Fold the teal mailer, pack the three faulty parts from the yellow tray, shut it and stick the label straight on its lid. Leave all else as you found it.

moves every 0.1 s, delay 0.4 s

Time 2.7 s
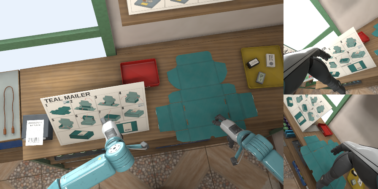C572 R580799306500600500452500588096t515488623i521606624m504606625e640756230 L473771299500600500548500412096t515512623i521394624m504394625e425733235

hold
R495499501 L497500500
R487498503 L492499499
R475495506501500500500 L483499498
R463493509501500501500 L473498497499500499500
R455492510 L466497496
R453492511501500501500 L463497496
R455491511 L464498495499500500500
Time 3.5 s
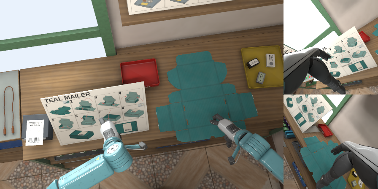C572 R577799306500600500452500588096t515488623i521606624m504606625e640756233 L470771299500600500548500412096t515512623i521394624m504394625e424733234

R457492510501500501500e473510545 L465497495
R456492510501500501500e463525536 L464497496
R454492510 L463497496499500499500
R453491511502500501500 L462497496e483494478
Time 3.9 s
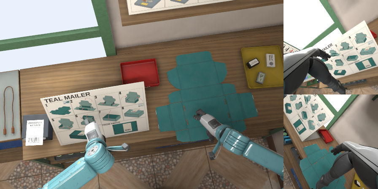C572 R561796310499600501452499588096t515488623i521606624m504606625e636756253 L458770297501600499548499412096t515512623i521394624m504394625e415733227

R452491510 L463497496
R453491510502499501500 L463497495499500500500
R454491511 L463497495
R454491511501500501500 L464497496
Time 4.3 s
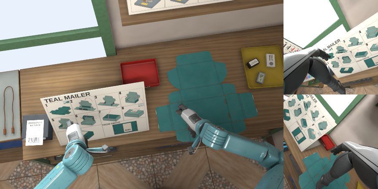C572 R540792316499600502453497588096t515488623i521606624m504606625e622764270 L441769295502600497548497412096t515512623i521394624m504394625e407732219

R454491510501500502500 L465497496499500499500
R460493508 L471498496
R471495507501500501500 L479498497
R483497504 L489499499
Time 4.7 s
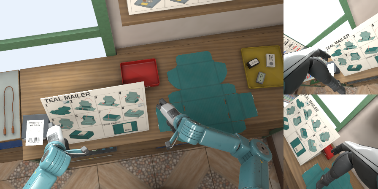C572 R520789320498600504452495588096t515488623i521606624m504606625e600773280 L425767294502600496548496412096t515512623i521394624m504394625e401730210

L496499500
R499499501
hold
R500500500
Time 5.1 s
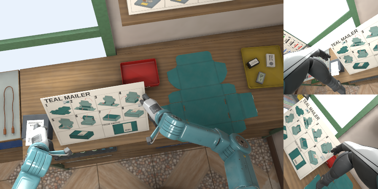C572 R506786324497600505452494588096t515488623i521606624m504606625e582773286 L415767292503600495548494412096t515512623i521394624m504394625e399730205

B499498499
B496491494
B492481487
B487470481
B482462476
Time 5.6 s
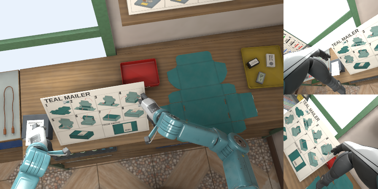C572 R504786324497600506452493588096t515488623i521606624m504606625e580773286 L414766292503600495548495412096t515512623i521394624m504394625e398730205

B479455471
B476449467
B474444464
B472442462
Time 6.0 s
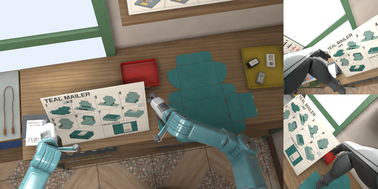C572 R516786325497600506455493589096t515488623i521606624m504606625e592773285 L425767297503600495545495411096t515512623i521394624m504394625e407730210

B472441461
B472442461
B473444463
B476448466
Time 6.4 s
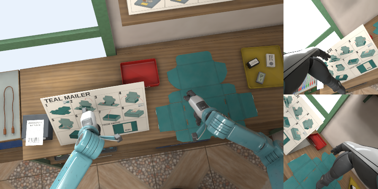C572 R548786327497600506463493593096t515488623i521606624m504606625e625773279 L455767306502600495537495407096t515512623i521394624m504394625e434730222

B479454470
B482461475
B486469480
B490478485
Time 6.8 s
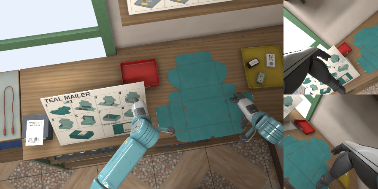C572 R599786323498600506476493597096t515488623i521606624m504606625e663773267 L503766315501600495524495403096t515512623i521394624m504394625e467730234

B494488492
hold
hold
hold
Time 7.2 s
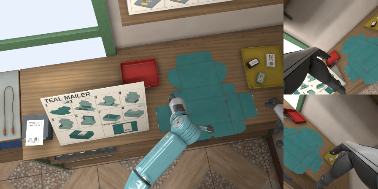C572 R626786318498600507483493598096t515488623i521606624m504606625e688773257 L531766317501600495517495402096t515512623i521394624m504394625e490730239

hold
hold
hold
hold
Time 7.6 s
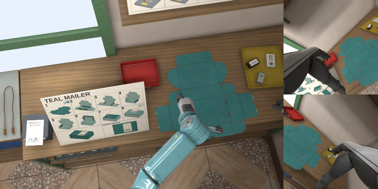C572 R634786316498600507485493599096t515488623i521606624m504606625e692773254 L538766317501600495515495401096t515512623i521394624m504394625e494730240

hold
hold
R500501500 L500501500
R500505500e497508499 L500506500e501512501
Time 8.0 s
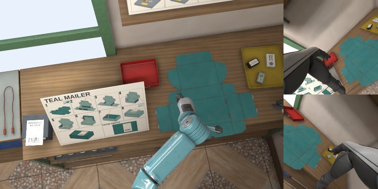C572 R633786316499600507485493599096t515488623i521606624m504606625e692773255 L538766317501600495515495401096t515512623i521394624m504394625e494730240

R500512500e496517499 L500512500e502524502
R500519500e495524500 L500519501e502531503
R500523501e495527500 L500523501e501534504
R500527501e496529499 L500527500e501537503
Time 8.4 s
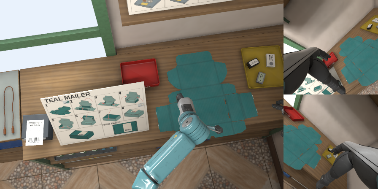C572 R633786316499600507485493599096t515488623i521606624m504606625e692773255 L538767317501600495515495401096t515512623i521394624m504394625e494730240

R500528500e496529498 L500528500e501536503
R499524500e497527500 L500525500e501532503
R499521500e497525502 L500522500e500529504
R500521500499500500500e497525502 L500522500499500500500e500528504
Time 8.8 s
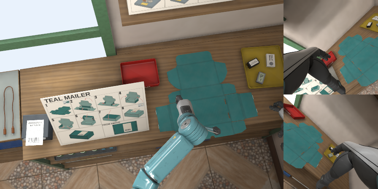C572 R633793317499600506485493599096t515488623i521606624m504606625e691783254 L538774317501600495515495401096t515512623i521394624m504394625e494742241

R500523500e497525501 L500522500e500528504
R500521500e498524502 L500520501e500527504
R500520500e498524502 L500520500e500527504
R500520500e498525502 L500521500e499527504
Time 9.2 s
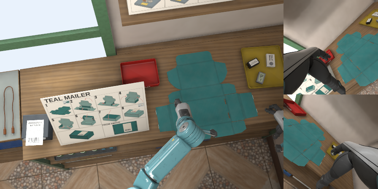C572 R633804317499600507485493599096t515488623i521606624m504606625e690794254 L538785317501600495515495401096t515512623i521394624m504394625e494756242

R500521500e498525502 L500521500e499528504
R500521500e498526502 L500520500e500528504
R500520500e497526502 L501520500e500528505
R500521500e497526501 L500521500e500529505
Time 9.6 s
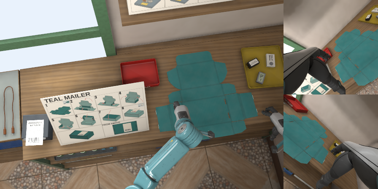C572 R633813317499600506485494599096t515488623i521606624m504606625e689805254 L537794317501600494515494401096t515512623i521394624m504394625e494768244

R500520500e497526501 L500520500e500529504
R500517500e496525503 L500517500e501528505
R500512499501500500500e495524506 L500512499e501526507
R500506500e495516504 L500506499501500501500e502519505
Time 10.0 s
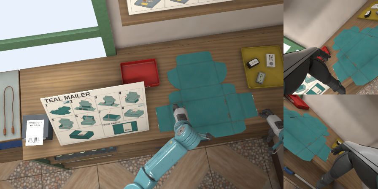C572 R633822317499600506485494599096t515488623i521606624m504606625e688816255 L538803317501600494515494401096t515512623i521394624m504394625e494780246

Re496506501 Le502509502
hold
hold
R500502500
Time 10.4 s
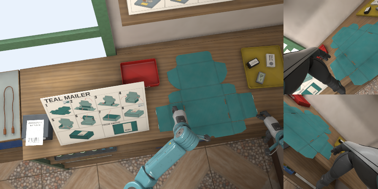C572 R633829317498600506485494599096t515488623i521606624m504606625e686826257 L538810317501600494515494401096t515512623i521394624m504394625e494792248

hold
R499501503 L498504503
R498502510498500499500 L495511508499500499500
R495504520497500499500 L491520514498500499500
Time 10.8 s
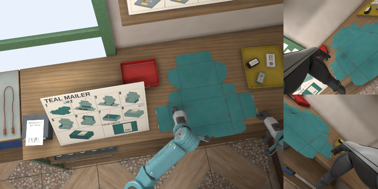C572 R633829316498600507485493599096t515488623i521606624m504606625e685828257 L537810317500600495515495401096t515512623i521394624m504394625e495794249

R492507531496500499500 L487529520498500500500
R490508537495499499500 L485533525498500500500
R490508539494499499500 L484535526497500499500
R490508539495500500500 L484536526497499499500
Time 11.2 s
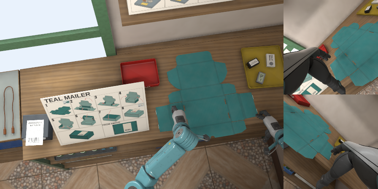C572 R633830318499600505485494599096t515488623i521606624m504606625e684827258 L537812319501600495515494401096t515512623i521394624m504394625e495794248

R490508539495500500500 L484536525
R490508539495500499500 L487532521499500500500
R490509538496500499500 L492526514
R492510530497499499500e490478518 L497517508
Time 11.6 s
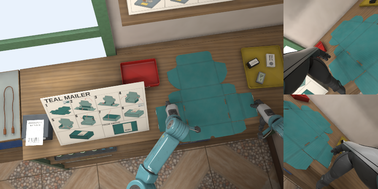C572 R629833332501600497484503599096t515488623i521606624m504606625e677823267 L531825328502599490515490402096t515512623i521394624m504394625e498797249

R496512518e499485511 L499508503
R500510509
R500506503 L500500500
hold
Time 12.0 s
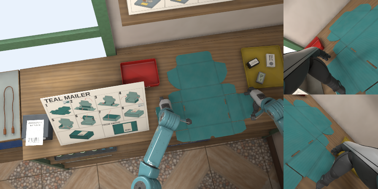C572 R625837348502599489484511598096t515488623i521606624m504606625e668814276 L526839337503599487515487402096t515512623i521394624m504394625e502800252

R500501500500501500500
R500500500
hold
R500501500 L500502500
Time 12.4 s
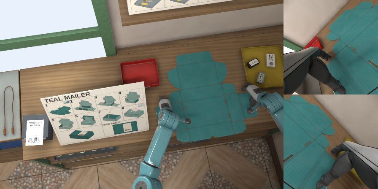C572 R624840353503599488484512598096t515488623i521606624m504606625e668810279 L526841338502599488515487402096t515512623i521394624m504394625e503800252

R500504500 L500504500
R500506500 L500505500
R500506500 L500506500
R500506499 L500506499
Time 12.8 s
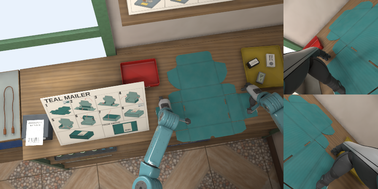C572 R624840353503599488484512598096t515488623i521606624m504606625e668810279 L526841338502599488515487402096t515512623i521394624m504394625e503800252

R500507499 L500507499
R500500500 L500500501
hold
hold
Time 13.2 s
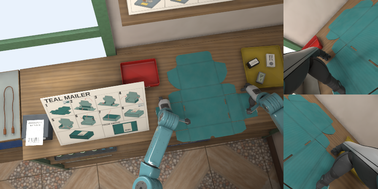C572 R624842354502599488484512598096t515488623i521606624m504606625e668811278 L525842338502599488515488402096t515512623i521394624m504394625e503801251

R500500500 L500500499
hold
hold
R500501497 L500501497
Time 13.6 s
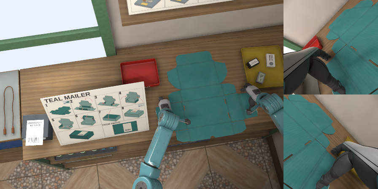C572 R624842354503599489484512598096t515488623i521606624m504606625e668811278 L525842338502599488515488402096t515512623i521394624m504394625e503801251

R501501493499499501500 L501501493
R506502485 L505502485
R511502479 L510502479499499500500
R515502473 L515502473
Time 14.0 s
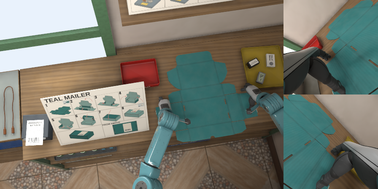C572 R624842353502599488484512598096t515488623i521606624m504606625e668811278 L526842338502599488515488402096t515512623i521394624m504393625e503801251

R518502471m500498501 L517502470m500502501
R517502473 L516502473m500503501
R513501480m500497501 L513500479
R507495491 L507494490
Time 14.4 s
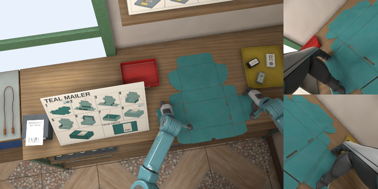C572 R627842347501599488483512598096t515488623i521606624m504608625e672815275 L528842331502599488516488402096t515512623i521394624m504392625e500803248

R502487500 L502486500m500503501
R500477504 L500477504m500501500
R500475503m500501500 L500475503m500499500
R500483501 L500483502
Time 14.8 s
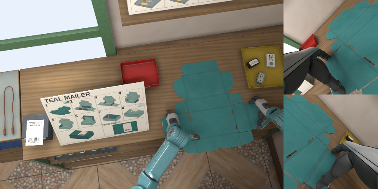C572 R633842337501599489483511598096t515488623i521606624m504608625e680820269 L534842321502599488516488402096t515512623i521394624m504393625e498806242

R500494500m500501499
L500500500
hold
R499500500501499500500 L500500500
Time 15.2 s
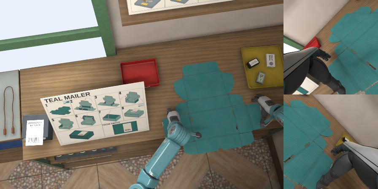C572 R633833338502599488483512598096t515488623i521606624m504606626e679817272 L534833322502599488516487402096t515512623i521394624m504395626e498803245

R494500496502495500500 L500499503499498496500
R489500491503489499500 L500496508499494492500
R482499486505481499500 L501493513498490486500
R478499483506475499500 L501492516496487481500
R475499480507473499500 L500492517496486479500
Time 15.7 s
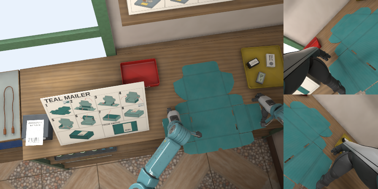C572 R633833338502599488483512598096t515488623i521606624m504606625e679816272 L534833322502599487516487402096t515512623i521394624m504394626e498802245

R474499479507473499500 L499492518496486479500
R474499480507473498500 L499493518496486479500
R475499480507473498500 L499494518496485479500e506498507
R475500480507473499500 L500498517496485479500e506500505
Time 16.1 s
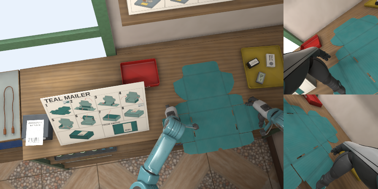C572 R627832334505600494464507593096t515488623i521606624m504606625e681818270 L535831326519597485524481405096t515512623i521394624m504394626e500802248

R475500480506473499500 L501501516497485479500
R474502478506473499500 L503505514497486479500
R472505476507473499500 L503508513496486480500
R470511473507473499500 L503511513496486480500
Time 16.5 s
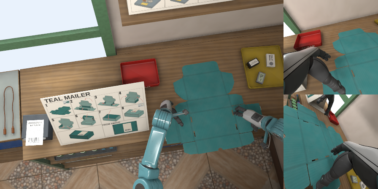C572 R617832326508599507430500572096t515488623i521606624m504606625e681819269 L536827333551585486535465413096t515512623i521394624m504394626e504802251

R469515471507473499500 L503513511497487482500
R469517471506474499500 L504514507498492487500
R471519473505477499500 L504513504500496492500
R482520483503485499500 L503508501
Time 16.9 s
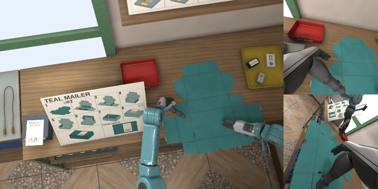C572 R604833316503598522406496534096t515488623i521606624m504606625e681819269 L539827341579562496539446425096t515512623i521394624m504394626e507804253

R493520493 L501503500
R499517499 L500500500
R501515500
R501512500
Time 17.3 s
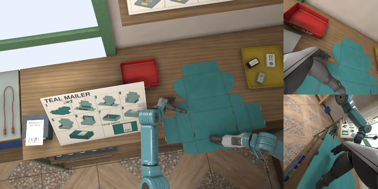C572 R592839306496595530400496500096t515488623i521606624m504606625e677821268 L540832344589545505536436432096t515512623i521394624m504394626e511807252

R501509500 L501500500
L508500502500500496500
L516500503500500491500
Rm500500501 L526501505501500486500
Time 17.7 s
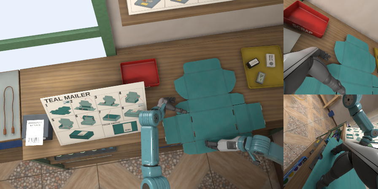C572 R589847303494595531400497491096t515488623i521606624m504606625e677823266 L541833345590544506536436432096t515512623i521394624m504394626e511808252

L532502507501500483500
Rm500499501 L530502506501500484500
L521501505501500488500
R500496501 L511500502501500494500
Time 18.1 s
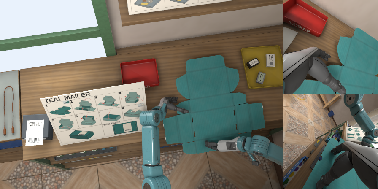C572 R589849303494595531400497491096t515488623i521606624m504607625e678824265 L544833345592538506532434432096t515512623i521394624m504394626e513809253

R500491501
R501485502501500500500
R501481504
R502482516 L500500500
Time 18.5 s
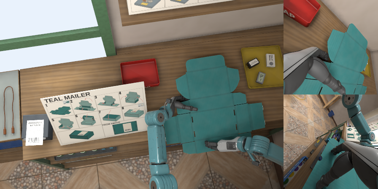C572 R589849303494595531400497491096t515488623i521606624m504607626e678824265 L556833347598517506517430431096t515512623i521394624m504394626e520811254

R503485530m500500499
R504490541
R504493547501500500500
R503496547
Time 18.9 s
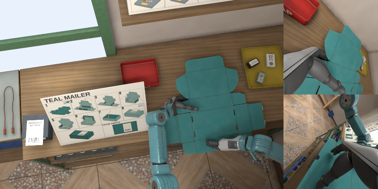C572 R589844304494595532400497491096t515488623i521606624m504606626e677822267 L557832348599516506516430430096t515512623i521394624m504394626e520812254

R502500542
R501508529501500501500
R500516517
R499518507
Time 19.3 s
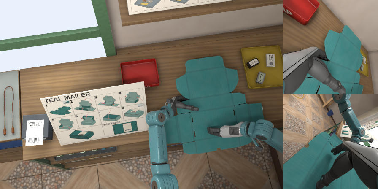C572 R591839317494595532400497491096t515488623i521606624m504606625e675816274 L557832348599516506516430430096t515512623i521394624m504394626e520812254

R499516502
R500515500m500501501 Li501502501
R501514500t500503501 Lm500500499
R501513500 Li502503501
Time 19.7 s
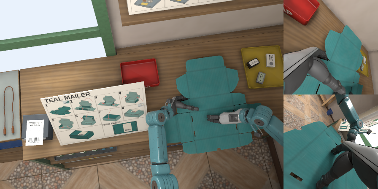C572 R591841333493594533400496491096t515487623i521606624m504606625e671812277 L557832348599516506516430431096t515512623i521394624m504394626e520812254

Rt501504502i502501500 Li502504501m500499499
Rt501505502
Rt501506502i503501500 Li502503501
R502510500 Li502504502
